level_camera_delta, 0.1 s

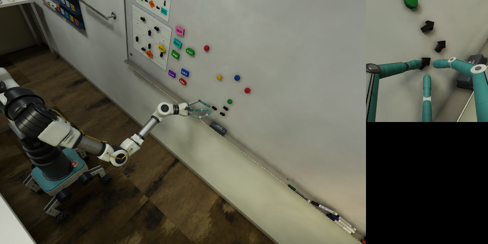R 325 844 746, 97 6 22, 4 90 -43, 24, tips 0 -18 200, 16 9 199, -15 9 199. Base. Camera 1819, 15 79 59, 98 -19 0

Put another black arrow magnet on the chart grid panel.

R516501504497501496499t500500500i500500500m500500500 B500500500
